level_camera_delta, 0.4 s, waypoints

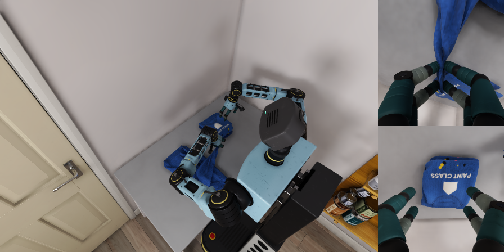R 236 966 921, -8 99 8, -72 -1 -69, 80, tips 18 -48 131, 19 48 131, -19 47 131, -19 -48 131. L 167 1058 752, 33 89 32, -89 19 41, 1, tips 19 11 129, 19 -6 128, -19 -8 129, -19 8 129. Base. Camera 1146, -1 76 65, 100 2 0

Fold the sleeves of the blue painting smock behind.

R500500500500500500501t500500500i500500500m500500500r500500500 L502507499501502501499t499483491i500525485m500525484r500475484 B500500500
